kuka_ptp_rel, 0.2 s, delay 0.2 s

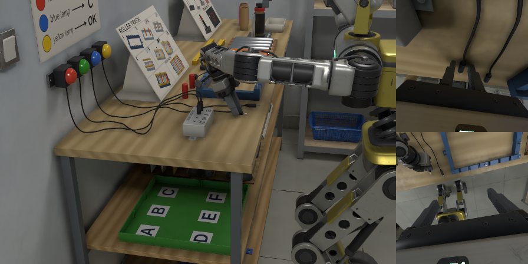R joints 161 38 -124 92 -38 107 -136, 343 -213 1196, 0 0 -100, 0 -100 0, 110. L joints 93 1 -101 62 118 -97 53, 416 -21 866, -42 6 -90, -15 -99 0, 28. Torso joints 326. Base. Camera 179 1540 1521, 21 -88 -42, -97 -22 -2

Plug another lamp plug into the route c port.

L: PTP_REL {A1 -0.02, A2 0.05, A3 0.04, A4 0.02, A5 0.02, A6 0.02, A7 -0.08}
L: GRIP(0.5)
